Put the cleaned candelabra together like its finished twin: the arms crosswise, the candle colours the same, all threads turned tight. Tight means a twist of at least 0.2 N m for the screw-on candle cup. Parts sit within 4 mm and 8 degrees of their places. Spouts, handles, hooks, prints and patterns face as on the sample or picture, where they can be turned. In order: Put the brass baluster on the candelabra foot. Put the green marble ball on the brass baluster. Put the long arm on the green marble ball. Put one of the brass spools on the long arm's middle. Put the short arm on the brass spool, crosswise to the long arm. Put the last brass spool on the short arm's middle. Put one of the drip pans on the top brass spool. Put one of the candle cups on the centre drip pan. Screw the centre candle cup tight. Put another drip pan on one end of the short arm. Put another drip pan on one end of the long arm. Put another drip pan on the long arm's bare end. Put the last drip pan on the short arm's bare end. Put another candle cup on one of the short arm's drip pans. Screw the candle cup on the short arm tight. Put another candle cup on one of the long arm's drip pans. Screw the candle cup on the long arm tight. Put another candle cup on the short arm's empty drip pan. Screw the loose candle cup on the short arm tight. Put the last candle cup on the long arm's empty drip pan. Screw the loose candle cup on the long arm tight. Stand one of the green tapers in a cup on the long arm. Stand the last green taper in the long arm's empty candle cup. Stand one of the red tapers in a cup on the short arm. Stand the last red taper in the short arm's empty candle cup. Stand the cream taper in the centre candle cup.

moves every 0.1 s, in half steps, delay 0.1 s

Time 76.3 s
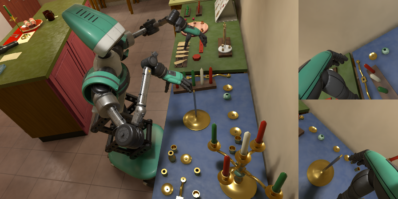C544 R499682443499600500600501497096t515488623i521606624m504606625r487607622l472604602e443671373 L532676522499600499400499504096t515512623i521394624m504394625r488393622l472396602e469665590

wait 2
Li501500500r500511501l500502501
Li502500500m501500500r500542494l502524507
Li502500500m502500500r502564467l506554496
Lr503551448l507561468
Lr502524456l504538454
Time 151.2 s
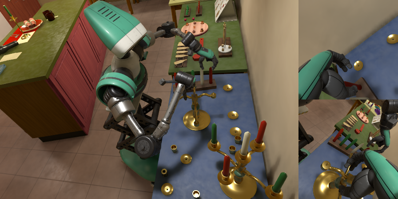C544 R506692443500600501514499599045t515517624i524577626m507577626r490541563l478540556e456691370 L547705503499600500402499520043t515482625i524424626m506424625r490459566l478461559e498675588

R444506406498506502500r500500502
R451516407500506502500r500499502
R458522416498506502500l500500501
R464526427e412502496
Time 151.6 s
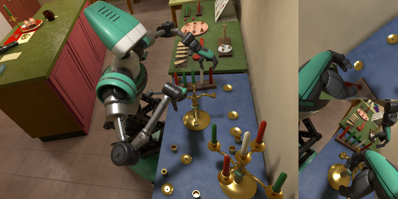C544 R494692424500600501518499598045t515517624i524577626m507577626r490541565l478540558e432685360 L547705503499600500402499520043t515482625i524424626m506424625r490459566l478461559e498675588

R467530431498504502500r500500501l501500501
R466540423500506500500e441578533
R460550414498508500500e434574540
R458560412498508500500l500499501e424550538
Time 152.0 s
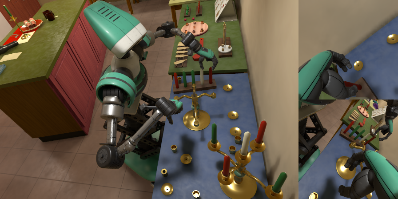C544 R487698410500600501522499597045t515517624i524577626m507577626r490540566l479540559e416691363 L547705503499600500402499520043t515482625i524424626m506424625r490459566l478461559e497675588

R460566416498506502500e418518529
R463572419498506502500e421502526
R466574423498508500500e430498527
R466576423500508500500e440506529
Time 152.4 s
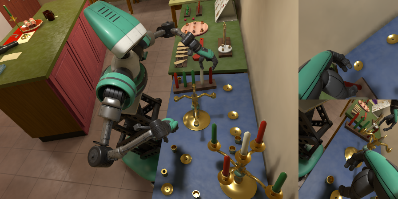C544 R478711393500600501527499596045t515517624i524577626m507577626r490540566l479539560e401697370 L547704503499600500402499520043t515482625i524424626m506424625r490459566l478461559e498675588

R466578425500508500500
R466580427498508500500
R469580432498508500500
R473580442498506500500
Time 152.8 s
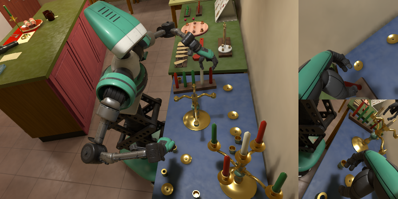C544 R471727378500600501533499594045t515517624i524577626m507577626r490540566l478539560e391700376 L547705503499600500402499520043t515482625i524424626m506424625r490459566l478461559e498675588

R480570457498506500500
R489544475
hold
hold
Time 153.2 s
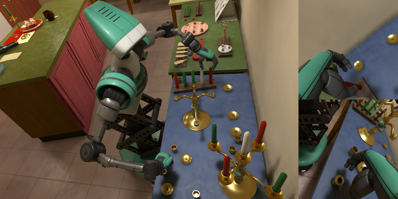C544 R466741369500600501537499593045t515517624i524577626m507577626r490540566l478539560e388702380 L547705503499600500402499520043t515482625i524424626m506424625r490459566l478461559e498675588

hold
R500502500t500501500i500499500m500499500
R497520496502500500500t500505500i500494500m500494500
R495540495502502502500
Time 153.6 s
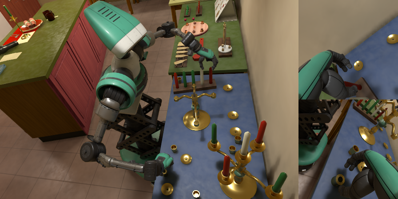C544 R466741369500600500537500593045t515517624i524577626m507577626r490540566l478539560e388702380 L547705503499600500402499520043t515482625i524424626m506424625r490459566l478461559e498675588

R497546496t500505500i500494500m500494500
R498540498t500504500i500494500m500494500
R500524500t500504500i500494500m500494500
Rt500504500i500494500m500494500
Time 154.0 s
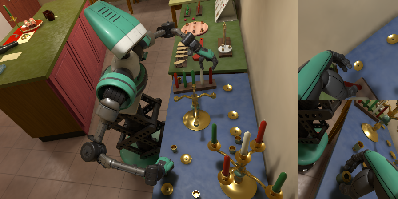C544 R465749368499600501537499593032t515522624i524569626m507570626r490540566l478539560e388704381 L547705503499600500402499520043t515482625i524424626m506424625r490459566l478461559e498675588

R500500500t500505500i500494500m500494500
Rt500505500i500494500m500494500
Rt500501499i499498499m500498499
Rt500508498i499496498m500497498r500500499l500501499
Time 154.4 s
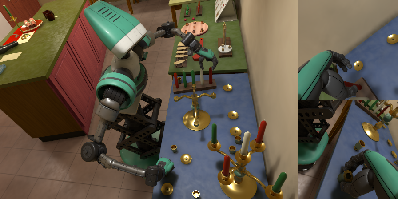C544 R465750368499600501537499593023t515525625i524563626m507563626r490540566l478539560e388704381 L547705503499600500402499520043t515482625i524424626m506424625r490459566l478461559e498675588

Rt501515496i499494498m499495497r500500497l501500497
Rt502519495i499492498m499492497
Ri498491497r500500497l501501497
Ri498490497m500491497r500500497l501501497
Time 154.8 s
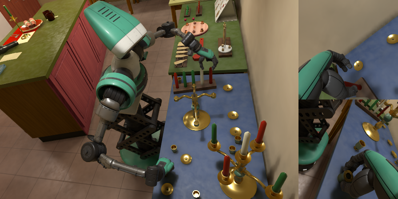C544 R465750368499600501537499593020t515527624i524563626m506563625r490540564l479539558e388704381 L547705503499600500402499520043t515482625i524424626m506424625r490459566l478461559e498675588

hold
Rm500492497r500500497l500500498
R500498498e509522515
Rr500501497l500500498e519542527
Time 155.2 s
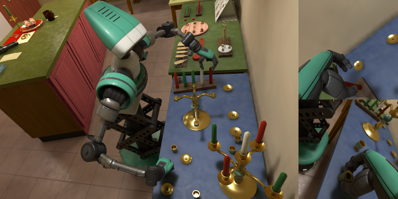C544 R465750368499600501537499593020t515527624i524563626m506562625r490540561l479540555e388704381 L547705503499600500402499520043t515482625i524424626m506424625r490459566l478461559e498675588

Re522548533
R498500500
Rt501518495r500501498l500501498
hold
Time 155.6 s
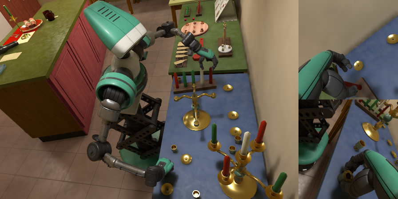C544 R465750368499600502537499593020t515527624i524563626m506562625r490541558l479540553e391711386 L547705503499600500402499520043t515482625i524424626m506424625r490459566l478461559e498675588

hold
R502482502r499501499l500501499e497490492
R503462506500502500500e490474479
R509436517500504500500e482452467
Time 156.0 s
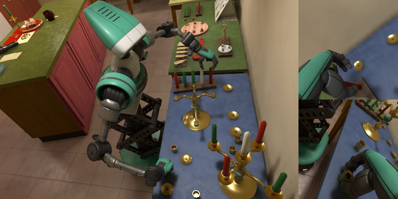C544 R465750368499600502537499593020t515527624i524562626m506562625r490542556l478541551e391711386 L547705503499600500402499520043t515482625i524424626m506424625r490459566l478461559e498675588

R516424532500506500500e481442461
R527414546500508500500e494454467
R535416559502508500500e510476476
R541418568502508500500
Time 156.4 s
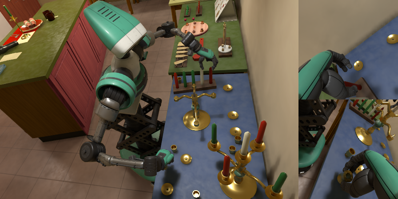C544 R469735373499600501541500591020t515527624i524562626m506562625r490543556l478542551e388701379 L547705503499600500402499520043t515482625i524424626m506424625r490459566l478461559e498675588

R543424571500510500500
R544432573500510500500
R546434575502510500500
R547436579502510500500
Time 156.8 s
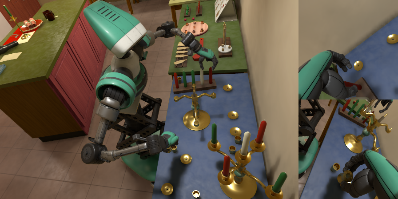C544 R478720387499600501547500588020t515527624i524562626m506562625r490543556l478542551e393698374 L547705503499600500402499520043t515482625i524424626m506424625r490459566l478461559e497675588

R549438580500510500500
R550440582500508500500
R549442580502510500500
R550444582502510498500
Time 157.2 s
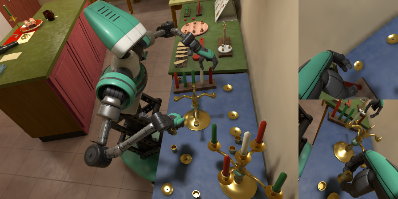C544 R488707403498600501552500585020t515527624i524562626m506562625r490543556l478542551e404689365 L547705503499600500402499520043t515482625i524424626m506424625r490459566l478461559e497675588

R552444582502510498500
R552444584502510500500
R554446584502510500500e565306502
R554446584502510498500
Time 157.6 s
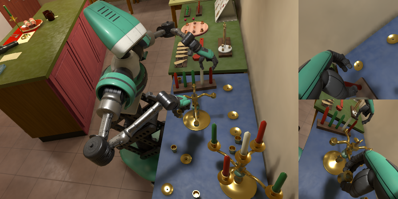C544 R498696419498600501557500582020t515527624i524562626m506562625r490543556l478542551e416661357 L547705503499600500402499520043t515482625i524424626m506424625r490459566l478461559e498675588

R554448586502508498500
R556448585502510498500
R554452586502510500500
R549464580502508500500
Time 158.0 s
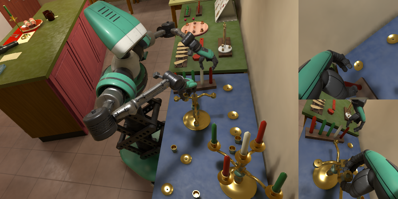C544 R509685435498600501563501578020t515527624i524562626m506562625r490543556l478542551e430629364 L547705503499600500402499520043t515482625i524424626m506424625r490459566l478461559e498675588

R543478569502506498500
R528490542
R513494516
hold
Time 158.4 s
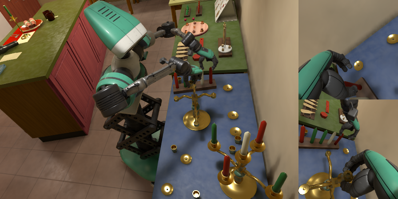C544 R518680449498600501566501575020t515527624i524562626m506562625r490543556l478542551e442617375 L547705503499600500402499520043t515482625i524424626m506424625r490459566l478461559e498675588

hold
hold
R509508492502502498500
R514516485503504495500
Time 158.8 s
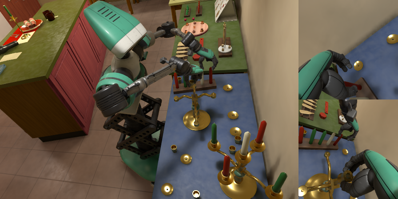C544 R518680449499600501566500575020t515527624i524562626m506562625r490543556l478542551e442617374 L547705503499600500402499520043t515482625i524424626m506424625r490459566l478461559e498675588

R512514486
hold
R500498500500500498500
hold
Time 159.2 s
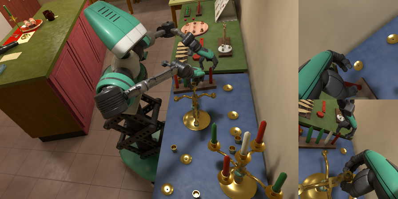C544 R520683446501600503568497574020t515527624i524562626m506562625r490543556l478542551e442619373 L547705503499600500402499520043t515482625i524424626m506424625r490459566l478461559e498675588

hold
R500510500
R500522502498498500500
R500534502
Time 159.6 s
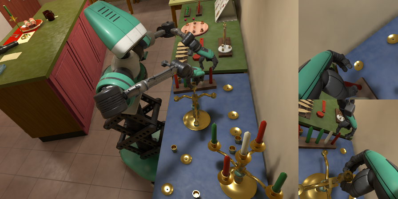C544 R520683447502600503567497574020t515527624i524562626m506562625r490543556l478542551e442619373 L547705503499600500402499520043t515482625i524424626m506424625r490459566l478461559e498675588

R500538502
R498544500
R498546500
R498538498
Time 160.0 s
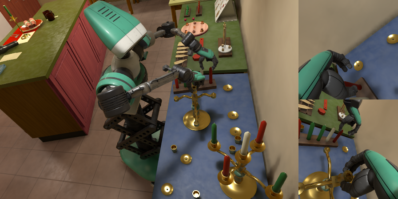C544 R520691447501600502567498574020t515527624i524562626m506562625r490543556l478542551e445619374 L547705503499600500402499520043t515482625i524424626m506424625r490459566l478461559e498675588

R500526498
R500512500
hold
hold
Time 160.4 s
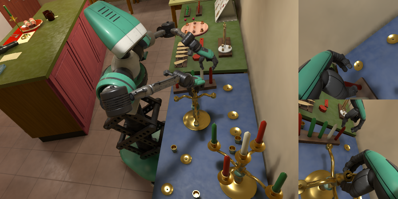C544 R520697447501600502567498574020t515527624i524562626m506562625r490543556l478542551e447620374 L547705503499600500402499520043t515482625i524424626m506424625r490459566l478461559e498675588

hold
Rt500509498i499495499m500496499 L510496476500510500500t500505500i500495500m500495500
Rt500501500i500499500m500499500 L522494451500524500500t500511500i500490500m500489500
Rt500499500i500501500m500501500 L530510430500534500500t500515500i500486500m500485500
R502494500t500498500i500502500m500502500 L532530421500538498500m500489500
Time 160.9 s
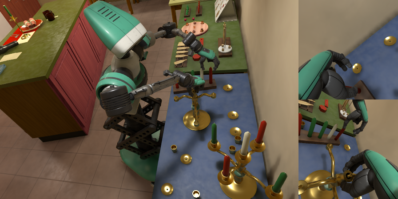C544 R520697447501600502567498574021t515526624i524563626m506563626r490543556l478542551e447620374 L548704498499600500404499527052t515487625i524419626m506419626r490459566l478461559e500676585

R500480500t500498500i500502500 L534546419500538498500
R497462496t500498500i500503500m500503500 L534550421500538498500e527520448
R486446476498502500500t500493500i500509500m500510500r500500503l500499503 L533552423500540500500e525518449
R475440450498506500500t500494500i500509500r500499504 L532552421498540498500e524520445
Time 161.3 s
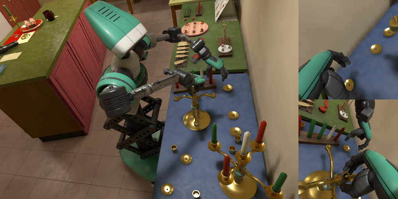C544 R520694447501600502567498574026t515524624i524566626m506565626r490543556l478542551e445620374 L555712483499600500414499551074t515498625i524409626m506409626r490459566l478461559e507681575

R461458420500508500500t500496500m500507499r500498507l501498506 L532556421498540498500e522524441
R451482399500508500500i500503499l501499503 L532558421498538498500
R445506390500508500500r500501503 L533558423500538498500
R446518392498508502500r500500502l500500502 L531558427500538498500
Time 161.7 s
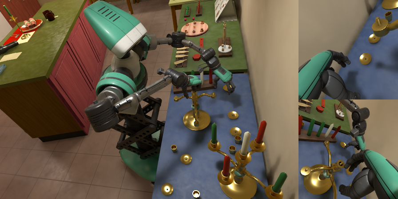C544 R513685433502600502570498571041t515518624i524574626m506574625r490541563l478540556e429628365 L561722467499600500432500573074t514498625i524409626m506409626r490459566l478461559e511684562

R453524409498506502500t500501500r500500502 L529550438500534498500
R462524428r500499503 L523544449498528498500
R466526435496504501500l500500502 L520540454498526498500
R464534427496506501500e477670531 L520548456498528500500
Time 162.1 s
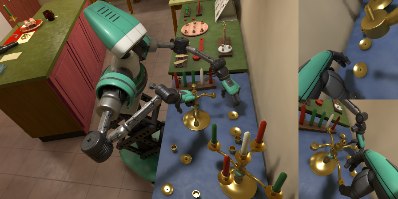C544 R503690415502600502573497568041t515519624i524575625m506574625r490541565l478540558e416663357 L567733453500600500450500587074t514498625i524409626m506409626r490459566l478461559e514688549

R458550414498508502500l501500501e458644546 L520556454500530500500
R456568413498508502500e443616557 L514544467500522498500
R459582420496508503500e438592560 L505520485
R469590443496508503500
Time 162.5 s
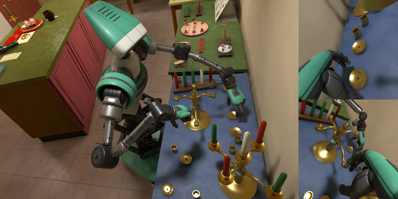C544 R495699400502600502576497565040t515519624i524575625m506574625r490540566l479540559e409694366 L570743445499600500467500595074t515498625i524409626m506409626r490459566l478461559e514690535

R482592467496506503500 L498500502
R493566483
R497530492498502500500 L500500500
R500506498
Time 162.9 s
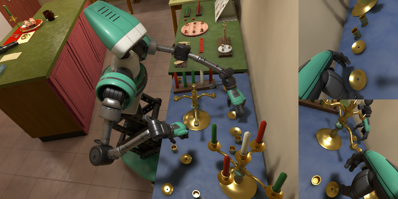C544 R491716392500600501579499562040t515519624i524575625m506574625r490540566l479540559e399705375 L570743445500600499468501595074t515498625i524409626m506409626r490459566l478461559e514690535

hold
hold
hold
L498520500500500502500m500502500
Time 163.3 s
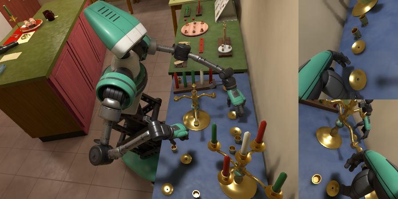C544 R491717391501600500579499561040t515519624i524575625m506574625r490540566l479540559e399705376 L570743445500600499468501595074t515498625i524409626m506409626r490459566l478461559e514690535

L498538498t500496500i500503500m500505500
L498546498500502502500
L500536500m500505500
L498522500t500496500i500503500m500505500
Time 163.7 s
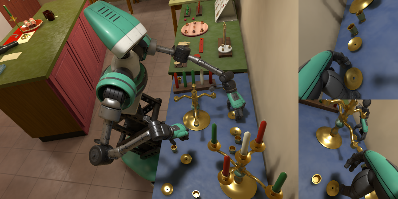C544 R491717391501600500579499561040t515519624i524575625m506574625r490540566l479540559e399705376 L570750444499600499469500595068t515495625i524412626m506413626r490459566l478461559e513692533

Lm500505500
L500500500t500496500i500503500m500505500
Lt500496500i500503500m500505500
Li500503500m500505500
